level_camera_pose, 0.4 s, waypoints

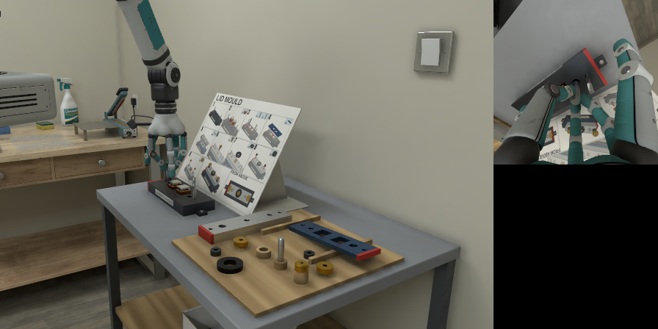R -217 330 1213, 2 100 -2, 84 0 55, 10, tips 0 -13 146, 89 -29 145, 8 11 146, -8 11 147, -89 -29 145. Base. Camera 413, 0 26 97, 100 -1 0
R446582553502600498584500555010t500500500i500500500m500500500r500500500l500500500 B500500500

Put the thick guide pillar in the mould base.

R446584553502600498584499555000t500515491i500500499m492489493r508487491
